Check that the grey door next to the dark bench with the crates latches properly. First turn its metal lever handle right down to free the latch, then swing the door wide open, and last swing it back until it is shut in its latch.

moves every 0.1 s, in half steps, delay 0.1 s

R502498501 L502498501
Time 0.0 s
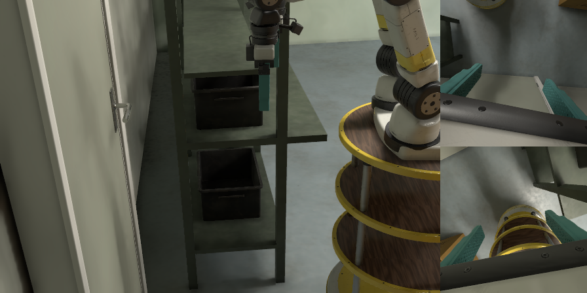C527 R540646679500600500509500600110e622564710 L524637575500600500491500400110e608570603

L492504506499504502500
R503500503 L474514511500512508495
R503500503 L452526519500522513500
L433536525499528516491
L418544533498534520500
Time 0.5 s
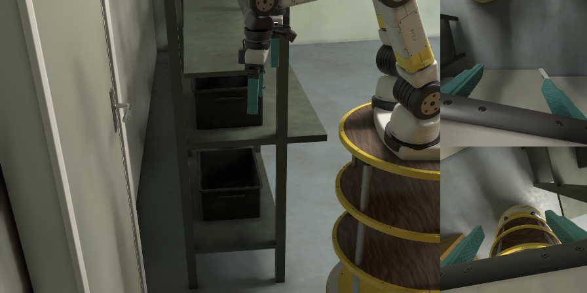C527 R540646679500600500509500600110e622564710 L516641578494600500479499402101e606571603

L410546541497540524496
L406546546496542526500
L406544553497540529496
L407542557497540529500
L408542560496540528496
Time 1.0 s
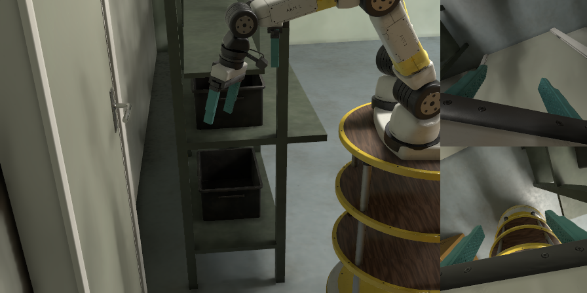C527 R540646679500600500509500600110e622564710 L491654590473596504447488416093e597576602

L411540565495540530500
L414536568494538532495
L417532571492536533500
L418530575491536535495
L421528578491536537500
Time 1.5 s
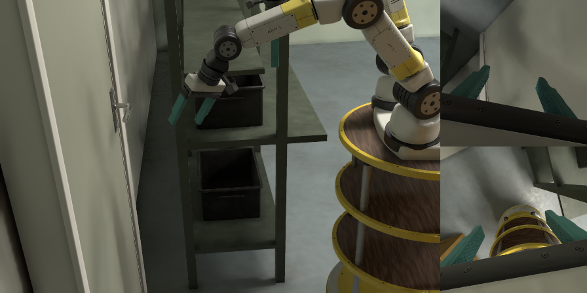C527 R540646679500600500509500600110e622564710 L467665607451586512427466441079e587583601

L425526579490534539495
L428520582489532541500
L430516585487530542494
L435514587486528544500
L439510588484524545500
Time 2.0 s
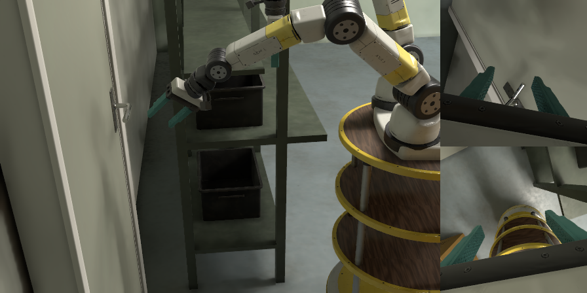C527 R540646679500600500509500600110e622564710 L446671629429566523430435469068e577592600

L447504582481520548500
L454500580481516548500
L465498571481510547500
L475496559481506540500
L484494543484502533500
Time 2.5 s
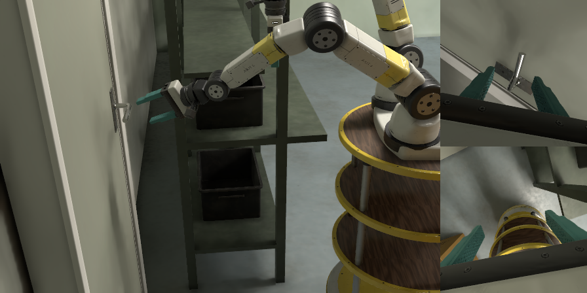C527 R540646679500600500509500600110e622564710 L433673650411536526460409491068e567600610

L492496527488498524500
L498496514494498513500
hold
hold
hold
hold
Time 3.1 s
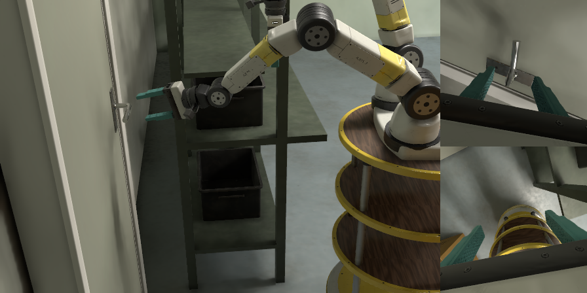C527 R540646679500600500509500600110e622564710 L431672655406525524474404498068e564602620

L504498501
L506496502
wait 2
L499500502
L488502505
L472506508499500502492
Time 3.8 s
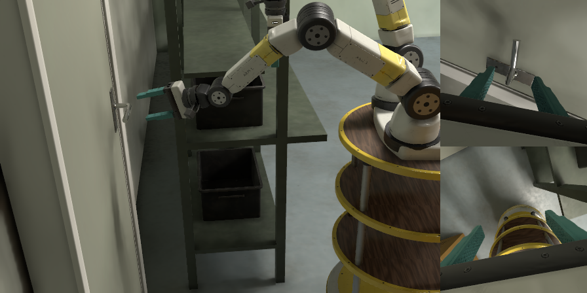C527 R540646679500600500509500600110e622564710 L432672655406525524474404498068e564602620

L456510514
L447514517500500500484
L447512515
L452510512500498500487
L465508510
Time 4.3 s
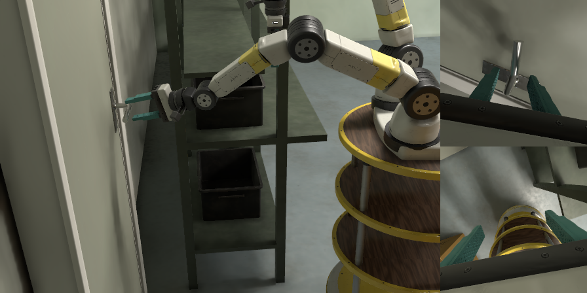C527 R540646679500600500509500600110e622564710 L419675659406525524474403498052e557613624

L476506509500500500461
L489500503
L496498501
L497496501508500502500
L497500503518500503500e490530472
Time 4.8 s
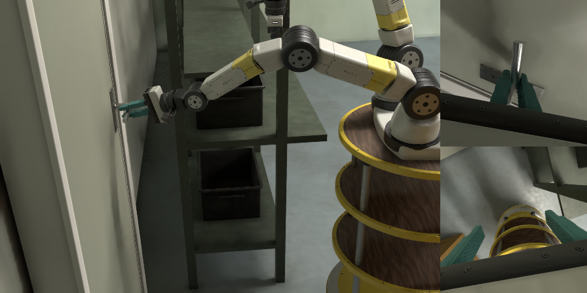C527 R540646679500600500509500600110e622564710 L413678660406526523473404499016e554619626

L497506503530500503500
L496510505541500504500
L496512507544500505500
L495512509547498504500
L495512511547498504500
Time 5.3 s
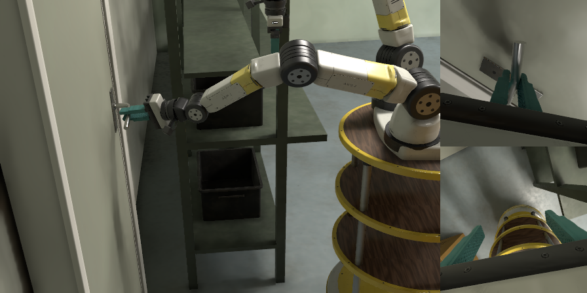C527 R540646679500600500509500600110e622564710 L413681661406516530475407472016e551628615

L496510511547498504500
L496508513547498504500
L496508513547498504500
L496506513541498502500
L496504513535498502500e493560502
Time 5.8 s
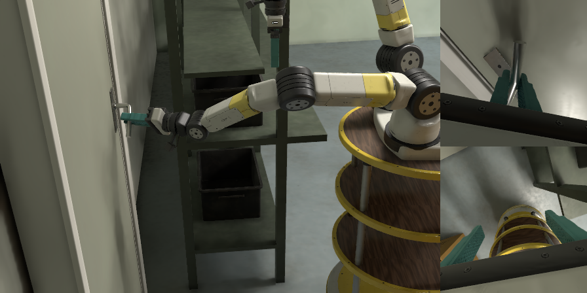C527 R540646679500600500509500600110e622564710 L413685663406500533478426436017e549644608

L496506513527500500500
hold
hold
L514508515507504498500
L533508514507506498500
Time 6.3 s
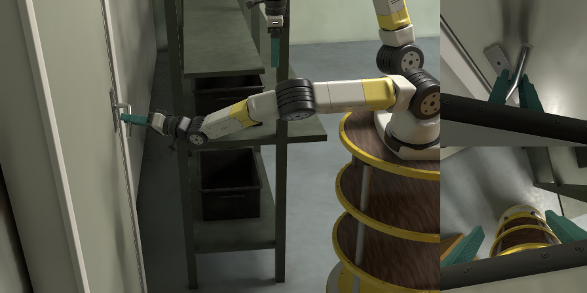C527 R540646679500600500509500600110e622564710 L413684663405493532480435426019e548650607

L563508513508512496500
L586508512506516495500
L602506509503518497500
L610506503499518497500e533464433
L616504496492520498500e540458431
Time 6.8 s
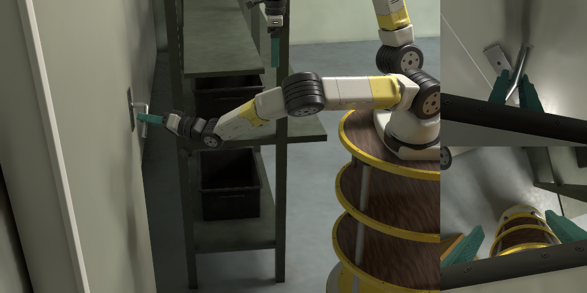C527 R540646679500600500509500600110e622564710 L430684663409494541472436429020e554640594

L620502491488520498500e547450437
L620500483484520499500e551446445
L616496477481518500500e553442450
L611492472478518504500
L609490467477516506500
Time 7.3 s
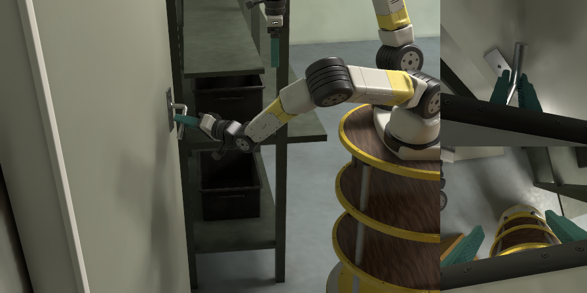C527 R540646679500600500509500600110e622564710 L462685657418501557460427445017e568624576

L608490462475514505500
L605488457473512506500
L603488452472510508500
L601488450474508509500e571438486
L599488445474508509500e574442490
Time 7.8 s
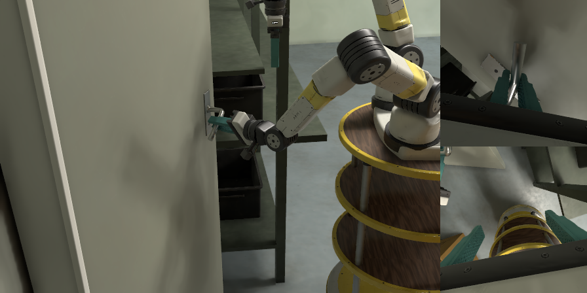C527 R540646679500600500509500600110e622564710 L490683644427513567459413472016e587605568

L597488442474506511500
L595488437474504511500
L594490433476502511500
L592490426477500512500
L591490422479498512500
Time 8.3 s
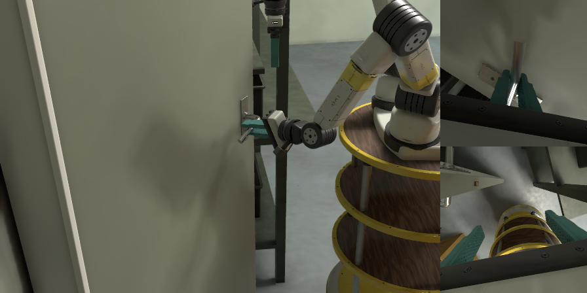C527 R540646679500600500509500600110e622564710 L516680626430523567467406498016e608589569

L589492417481496513500
L584494411484494512500
L582496404487490509500
L579498399490488505500
L574498395492486506500
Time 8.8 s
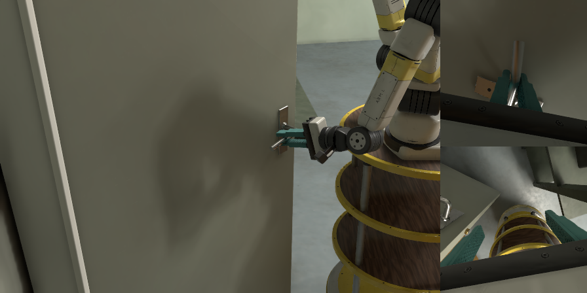C527 R540646679500600500509500600110e622564710 L539679603426527561476404514016e625580571

L569498392492484506500e548502488
L562498387494480506500
L559498384494478506500
L553496384493478508500
L547496381493476508500
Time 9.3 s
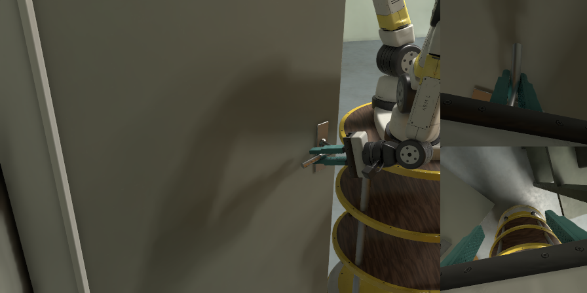C527 R540646679500600500509500600110e622564710 L558679573417527549480404519016e637581568

L542496379493474508500
L538496378493474508500
L534496377495474509500
L528496375495472511500e530530470
L524494376493472510500e530530472
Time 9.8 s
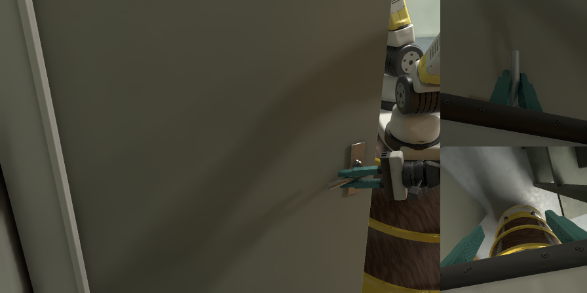C527 R540646679500600500509500600110e621564710 L569679541408522531484404522017e644587561

L521494379493474508500
L514494387495474509500
L511494397498474508500
L508494414498478508500
L505494424498476506500
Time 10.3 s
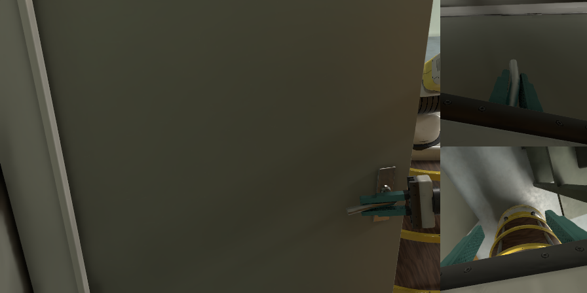C527 R540646679500600500509500600110e621564710 L575678511402515515489404525018e650597552

L501494448499482504500
L502494467499486502500
L500496485
hold
hold
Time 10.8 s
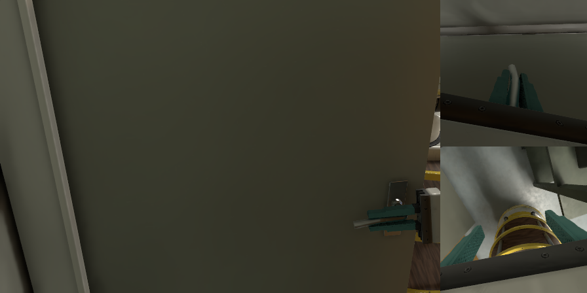C527 R540646679500600500509500600110e622564710 L575678498401511506491404525018e651602548

hold
L499496516501496498500
L498496535501498496500
L496496561504504493500
L494496582505514491500e495468524
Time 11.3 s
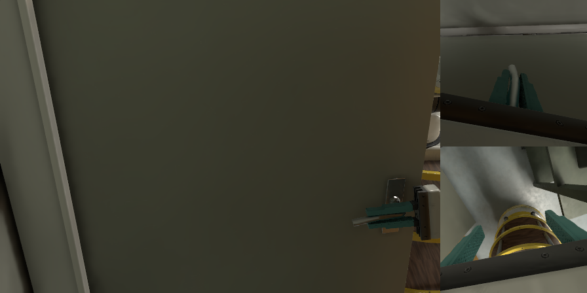C527 R540646679500600500509500600110e622564710 L575678501401512504489404525018e651599550

L488496605505524489500
L484496619507526490500
L480496626508526488500
L475500626507526490500
L469500627509528490500
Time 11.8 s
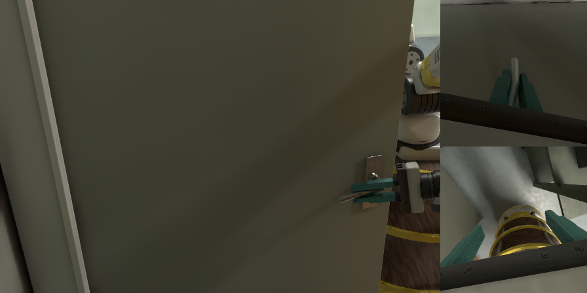C527 R540646679500600500509500600110e622564710 L572678530404520520485404523018e648589558

L465502625511528491500
L462502622509524492500
L458502621509522492500e475484520
L454502620510522495500
L451500619510522495500
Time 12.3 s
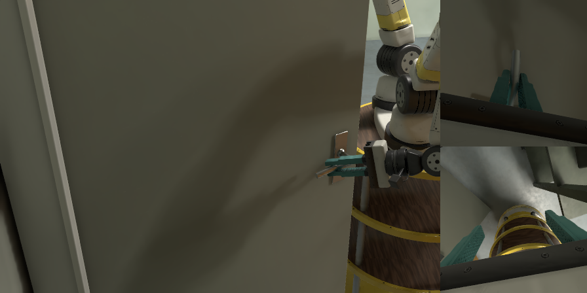C527 R540646679500600500509500600110e621564710 L562679562412527540480404519017e640581567

L447500616510522495500
L444500614510520495500
L440500611510516495500
L437500608509516497500
L434500605509514497500
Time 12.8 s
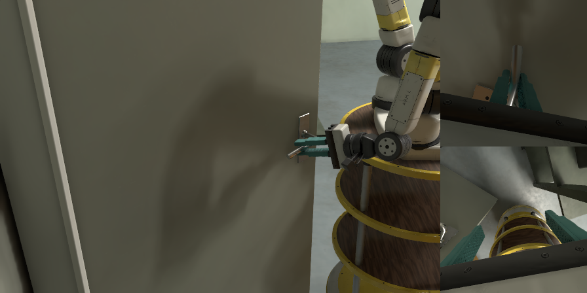C527 R540646679500600500509500600110e622564710 L548679589421528554477404515017e631579571

L430502604510512495500e452518492
L427502599513510493500
L426504596515508492500
L425506592519506491500
L425506588522504490500
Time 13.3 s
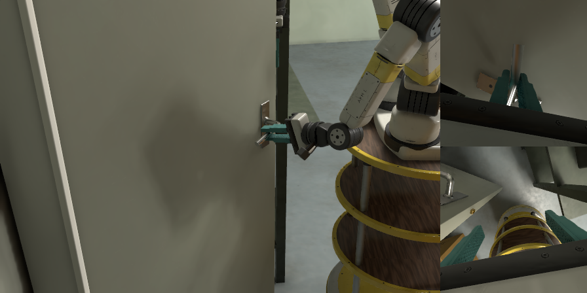C527 R540646679500600500509500600110e622564710 L524679617427525564471404505017e617583570

L424506583524502489500
L421506580524498489500
L419508578526496489500
L418508575528496490500
L417508573530496491500e424574495
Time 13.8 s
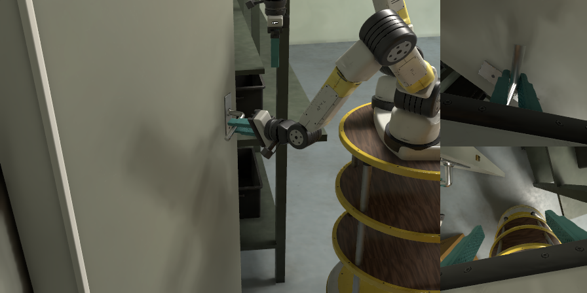C527 R540646679500600500509500600110e622564710 L503681634427519566463408485016e598596568

L415506570530494492500e424576502
L415504566529492494500e425574512
L413502563529490494500e426574521
L410502560529490494500
L407500557528490496500
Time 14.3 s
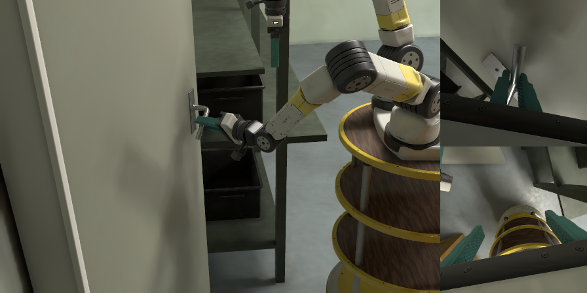C527 R540646679500600500509500600110e622564710 L474684650421507560459420455016e578614571

L402498553526488498500
L400498551523488499500
L400496544523486499500
L402498541521486498500e447572555
L405500537520486498500
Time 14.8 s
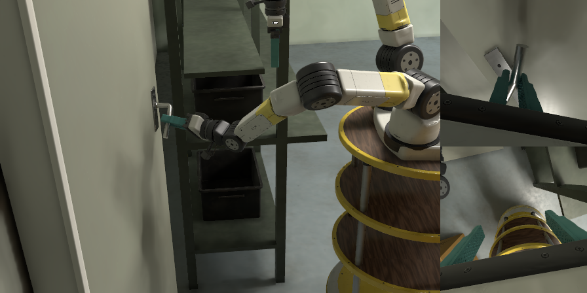C527 R540646679500600500509500600110e622564710 L445685660412497548467431435018e561631583

L410500535517488499500
L420502530513490498500
L431502527511490499500
L444502525509492499500
L457502524509496499500
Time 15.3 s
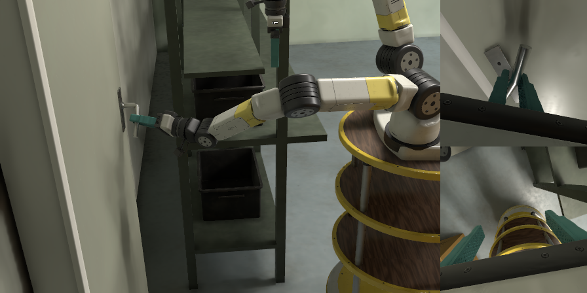C527 R540646679500600500509500600110e622564710 L419685662406494535477435427019e551644600

L472502523509498499500
L487502523507500498500
L487502523
R499500502
hold
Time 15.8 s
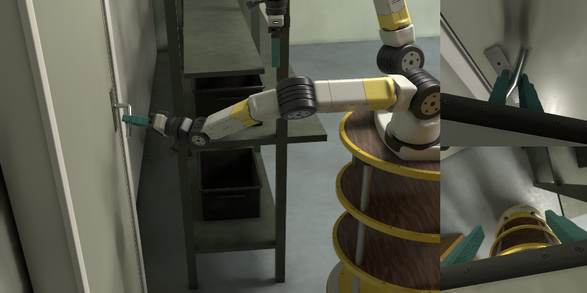C527 R540646679500600500509500600110e622564710 L415685662405494532479436426019e549648606

L488502524
hold
L489502522504502499500
L491502516492502498500
L495500509478502495500e500486506
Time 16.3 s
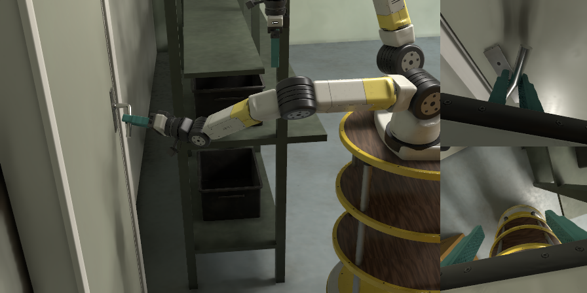C527 R540646679500600500509500600110e621564710 L415685662405494531480435427019e549648606

L496494505466502496500
L496488499457502497500
R503498503 L497480497454502498500
L496480499454502498500
L496480501454500498500
